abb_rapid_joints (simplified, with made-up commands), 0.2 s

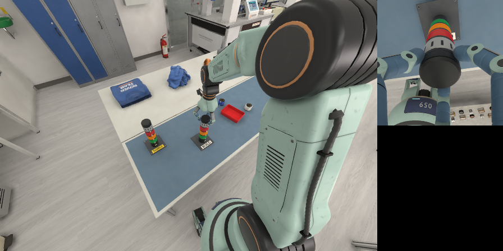R joints 3 16 107 0 51 107, 444 -27 220, -1 0 -100, -36 -93 0, 44, tips 0 -29 146, 27 11 145, -24 20 146. Torso joints 286. Base. Camera 44 188 730, 59 -18 -79, -29 -96 0
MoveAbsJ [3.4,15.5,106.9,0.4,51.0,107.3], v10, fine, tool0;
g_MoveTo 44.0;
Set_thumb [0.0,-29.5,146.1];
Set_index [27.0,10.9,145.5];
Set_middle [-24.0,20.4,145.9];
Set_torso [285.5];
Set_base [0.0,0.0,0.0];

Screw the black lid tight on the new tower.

MoveAbsJ [3.3,15.4,106.9,0.5,51.0,108.1], v10, fine, tool0;
g_MoveTo 45.3;
Set_thumb [0.0,-31.5,146.1];
Set_index [28.5,11.9,145.5];
Set_middle [-26.1,20.9,145.9];
Set_base [-0.3,0.1,0.0];
